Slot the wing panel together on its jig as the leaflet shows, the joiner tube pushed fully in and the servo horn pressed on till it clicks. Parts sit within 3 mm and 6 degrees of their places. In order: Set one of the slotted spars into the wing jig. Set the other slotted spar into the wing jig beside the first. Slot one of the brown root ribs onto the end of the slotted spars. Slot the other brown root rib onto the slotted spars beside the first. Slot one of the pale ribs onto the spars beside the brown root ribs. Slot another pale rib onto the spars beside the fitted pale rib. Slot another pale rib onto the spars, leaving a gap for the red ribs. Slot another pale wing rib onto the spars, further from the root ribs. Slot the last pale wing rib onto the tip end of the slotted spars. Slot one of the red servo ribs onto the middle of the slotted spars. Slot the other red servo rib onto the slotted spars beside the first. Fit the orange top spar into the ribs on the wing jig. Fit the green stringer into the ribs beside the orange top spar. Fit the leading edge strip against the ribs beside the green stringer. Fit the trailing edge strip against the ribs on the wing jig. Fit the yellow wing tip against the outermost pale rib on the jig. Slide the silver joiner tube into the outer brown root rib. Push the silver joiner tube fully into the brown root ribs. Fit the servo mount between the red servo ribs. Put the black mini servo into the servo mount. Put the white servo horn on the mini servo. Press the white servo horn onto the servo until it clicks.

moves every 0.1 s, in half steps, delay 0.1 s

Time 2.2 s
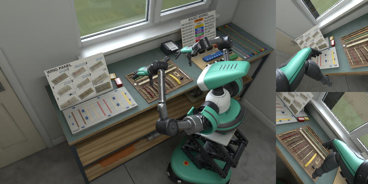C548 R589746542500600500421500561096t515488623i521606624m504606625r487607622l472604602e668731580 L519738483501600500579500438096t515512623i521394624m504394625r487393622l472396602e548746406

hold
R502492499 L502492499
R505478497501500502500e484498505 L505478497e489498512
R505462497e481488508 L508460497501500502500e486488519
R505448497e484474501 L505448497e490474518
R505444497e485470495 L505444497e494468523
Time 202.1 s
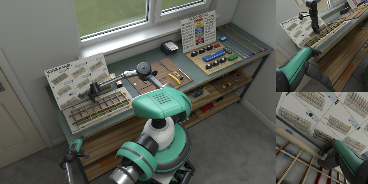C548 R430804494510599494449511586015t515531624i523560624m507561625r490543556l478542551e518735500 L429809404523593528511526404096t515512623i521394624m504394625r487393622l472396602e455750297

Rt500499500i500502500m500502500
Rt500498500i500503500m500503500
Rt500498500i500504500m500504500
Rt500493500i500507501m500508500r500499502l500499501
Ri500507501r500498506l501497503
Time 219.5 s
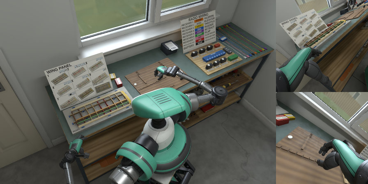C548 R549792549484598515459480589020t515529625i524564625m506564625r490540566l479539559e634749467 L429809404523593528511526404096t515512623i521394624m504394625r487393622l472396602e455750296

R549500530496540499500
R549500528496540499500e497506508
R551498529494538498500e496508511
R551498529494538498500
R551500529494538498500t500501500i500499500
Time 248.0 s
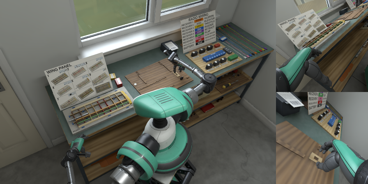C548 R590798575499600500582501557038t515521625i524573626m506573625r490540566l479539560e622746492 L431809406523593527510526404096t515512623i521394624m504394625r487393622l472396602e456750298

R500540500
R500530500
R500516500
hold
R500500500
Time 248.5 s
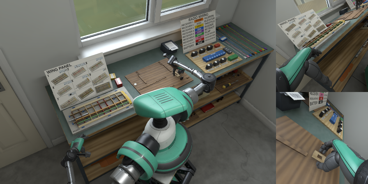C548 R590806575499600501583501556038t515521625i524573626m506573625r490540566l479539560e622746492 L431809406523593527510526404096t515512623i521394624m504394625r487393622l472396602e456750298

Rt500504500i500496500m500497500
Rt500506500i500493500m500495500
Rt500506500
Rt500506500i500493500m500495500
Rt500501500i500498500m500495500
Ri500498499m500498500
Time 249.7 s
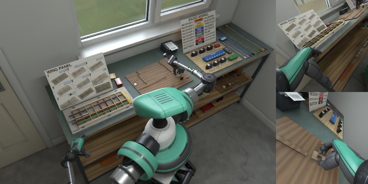C548 R590806575499600501583500556016t515533623i523561625m506565624r490540563l479539557e622746492 L431809406523593527510526404096t515512623i521394624m504394625r487393622l472396602e456750298

R500502500t500504499i499498500m500498500r500501497l500501498
R500484500t500505498i499497499l500501498
R500464500t501506498m500497499r500501498e504506495
R500460500t501507498i500496499r500501498l500501498
R500470500t501509498m500496499r500501498
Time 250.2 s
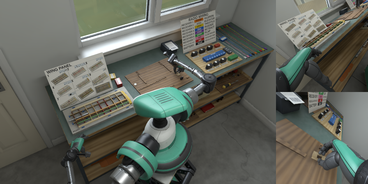C548 R590801575498600501583501556015t515533623i523561624m506565625r490541559l479540554e622747492 L431809406523593527510525404096t515512623i521394624m504394625r487393622l472396602e456750298

R502484501r500501498l500501498
Rm499496498r499501498
hold
Rl500501499
R501500498t501506498i499496499m500495499r500501499
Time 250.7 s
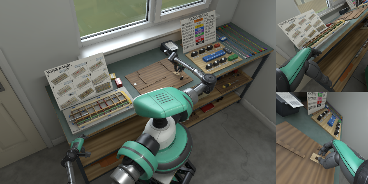C548 R590798575499600501583501556005t516540622i523558624m506562623r490542557l478541552e622747491 L431809406523593527510526404096t515512623i521394624m504394625r487393622l472396602e456750298

hold
Rt499494504i501500502m501500503r500498510l501497508
Rt499494504i501501502m501500503r500497510
Rt499496503i501500502m500499502
Rt500503500i500495500m500495500
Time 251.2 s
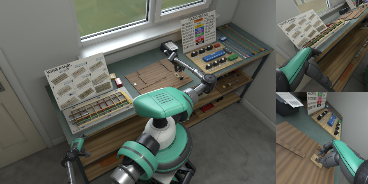C548 R590798575499600501583501556006t515537624i524557625m507560625r490540565l479539558e622747491 L431809406523593527510526404096t515512623i521394624m504394625r487393622l472396602e456750298

Rt500505500i500495500m500494500
R492494497500498500500t500505500i500495500m500495500
R478478490500494500500m500495500
R477478488499494502500t500504499i499496499m500498499
R487488494t501510497i498494498m500495498r500500498l500500499
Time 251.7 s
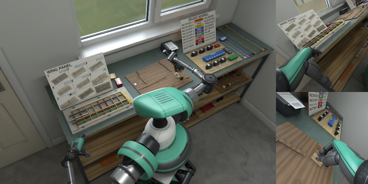C548 R588796573498600501581501558000t515542625i524552626m506553626r490540566l479539559e622747491 L431809406523593527510526404096t515512623i521394624m504394625r487393622l472396602e456750298

R498498499500498500500t501514495i498493497m499494497r500500497l501500497
Rt501507498i499496499m499497499
Rt501503499i500498499m500499500r500500497l501501497
Rt501503499r500500497
Rm500499499r500501498l500501499
hold
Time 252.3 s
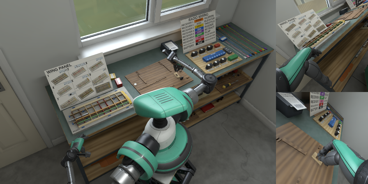C548 R587795573498600501581501559000t515543624i524551626m506552625r490540561l479540555e622747491 L431809406523593527510526404096t515512623i521394624m504394625r487393622l472396602e456750298

Ri499497499
R500498500500502500500
R504490499500508500500t500501499i499499499m500500499r500500501l500500501
R508482496500514500500t500499500i500501500m500501500r500500502l500500502
R508482496500516500500t500491500i501508500m500507501r500499505l500500503
R505490498500514500500t500496500i500503500m500502501r500499503l500500502
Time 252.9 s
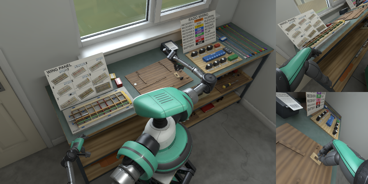C548 R588792572498600501585501552000t515541624i524553626m506554625r490541563l479540557e622746492 L431809406523593527510526404096t515512623i521394624m504394625r487393622l472396602e456750298

R504496499500510500500t500492500i500508499m500507500r500500502l500500502
R504500499500508500500t500498500i499502500m500501500r500500501
R505504498498510499500t500493500i500507500m500507500
R505512498498512499500t500497500i500502500m500502500l500499501
R507520498500512500500t500492500i500507500m500507500
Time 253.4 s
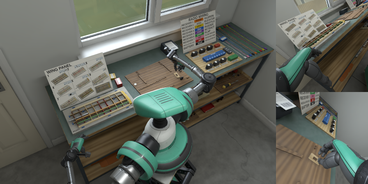C548 R589793572499600501589501545013t515533624i524560625m506561625r490540566l478540559e621746493 L431809406523593527510526404096t515512623i521394624m504394625r487393622l472396602e456750298

R507526498500512500500t500489500i500511500m500511500
R505522498500510500500t500489500i500512500m500511500l501500500
R503516499i500508500
R500506500500502500500i500503500
hold
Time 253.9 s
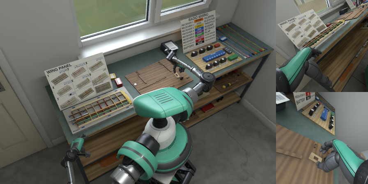C548 R591798572499600501593501538037t515521624i524573625m506573625r490540566l479539559e620746494 L431809406523593527510526404096t515512623i521394624m504394625r487393622l472396602e456750298

hold
hold
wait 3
R503520499
R503540499500498500500
R502544501
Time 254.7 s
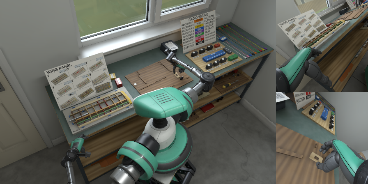C548 R591802572499600501593501538038t515520624i524573625m506573625r490540566l479539559e620746494 L431809406523593527510526404096t515512623i521394624m504394625r487393622l472396602e456750298

R500532500
R500516500
hold
hold
Rt500503500i500497500m500497500
Rt500506500i500495500m500495500
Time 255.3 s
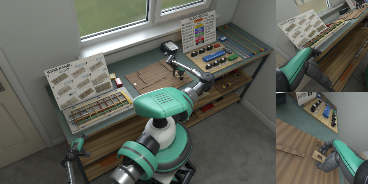C548 R591806572499600501592501538038t515521624i524573625m506573625r490540566l479539559e620746494 L431809406523593527510526404096t515512623i521394624m504394625r487393622l472396602e456750298

hold
Rt500504500i500495500m500495500
Rt500504500i500495500m500495500
Rt500499500i500495500m500498500
Rt501503499i500499499m500499499
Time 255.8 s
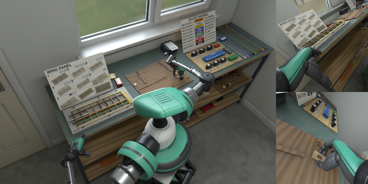C548 R591806572499600501592501538026t515526625i524567626m506567626r490540566l479539559e620746494 L431809406523593527510526404096t515512623i521394624m504394625r487393622l472396602e456750298

Rt501509498i499498499m500497498r500501498l500500499
Rt501509498i499499499m500498499r500500497l500500497
Ri499498500m500497500
Rt500504499i500497499m500497499r500500497
Rt500503499m500497499l500501498
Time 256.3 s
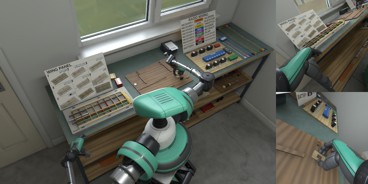C548 R591806572499600501592501538021t515531623i523566625m506566625r490540563l479539557e620746494 L431809406523593527510526404096t515512623i521394624m504394625r487393622l472396602e456750298

R500500500t500503500r500501498
R500482500
R500464500i500499500
R500460500t500503499i500499500r500501499
R500470500t500504499i500498500m500497499r500501498l500500499e500506500
R500484500t500505499l500500498
